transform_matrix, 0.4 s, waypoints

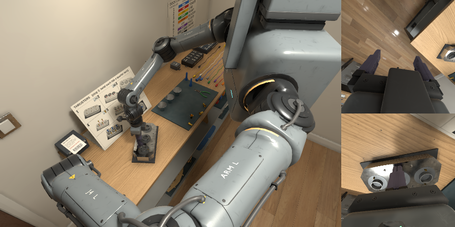R 465 -86 62, 0 0 -100, 4 -100 0, 0. L 480 374 269, 0 0 -100, 0 -100 0, 94. Base. Camera 249 529 951, 5 -67 -74, -100 -7 0
right matrix: 0.999 0.036 0.003 0.465 0.036 -0.999 -0.002 -0.086 0.003 0.002 -1.000 0.062; gripper: 0.000
left matrix: 1.000 0.000 0.000 0.480 0.000 -1.000 0.000 0.374 0.000 0.000 -1.000 0.269; gripper: 0.094
base: 0.000 0.000 0.000

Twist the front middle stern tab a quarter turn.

right matrix: 0.999 0.032 0.006 0.466 0.032 -0.999 -0.001 -0.085 0.006 0.001 -1.000 0.063; gripper: 0.013
left matrix: 1.000 0.000 0.000 0.480 0.000 -1.000 -0.001 0.374 0.000 0.001 -1.000 0.269
